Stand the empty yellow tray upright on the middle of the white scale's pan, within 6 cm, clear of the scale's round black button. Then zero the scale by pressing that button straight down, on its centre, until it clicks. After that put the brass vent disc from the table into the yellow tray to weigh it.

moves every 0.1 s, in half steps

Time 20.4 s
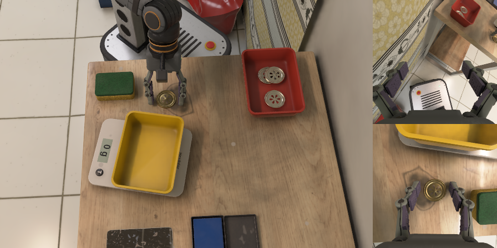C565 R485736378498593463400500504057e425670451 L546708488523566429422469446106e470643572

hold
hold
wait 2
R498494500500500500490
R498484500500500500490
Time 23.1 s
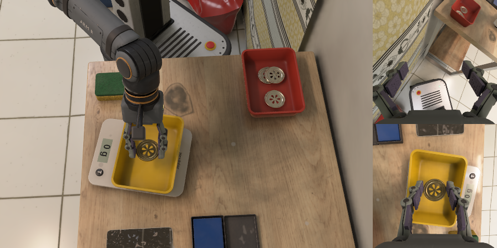C565 R477716335498593463400500504049e427656419 L546708488523566429422469446106e470643572

R500516502
R500536502
R500550502
R500558502
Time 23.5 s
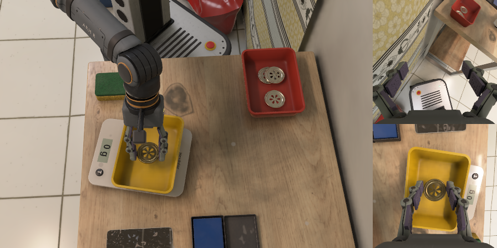C565 R477721335498593463400500504049e429658420 L546708488523566429422469446106e470643572

R500556504
R500544504
R500530504
R500516502
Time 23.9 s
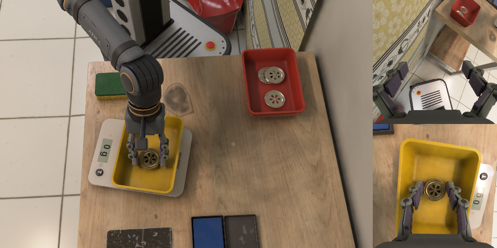C565 R477729335498593463400500504049e432660422 L546708488523566429422469446106e470643572

R500506502
hold
hold
R500498502500500500516
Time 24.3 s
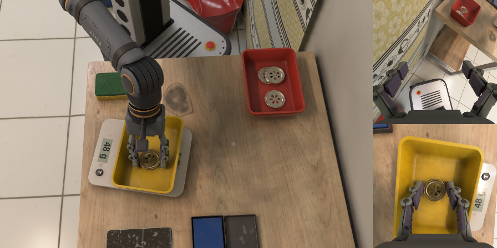C565 R477730335498593463400500504049e433661422 L546708488523566429422469446106e470643572

hold
hold
hold
hold
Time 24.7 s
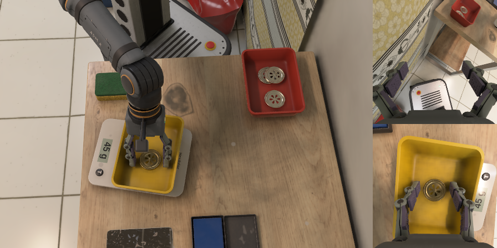C565 R477730335498593463400500504065e433661422 L546708488523566429422469446106e470643572

hold
R500494504
R500488506
R500480510
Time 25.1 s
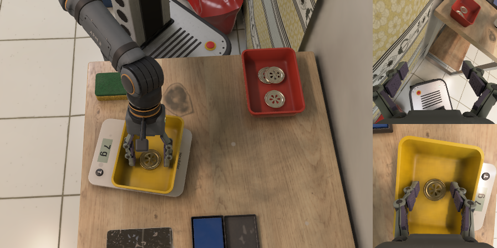C565 R477730335498593463400500504066e433661422 L546708488523566429422469446106e470643572

R499464516
R501446522
R501426530
R501410536
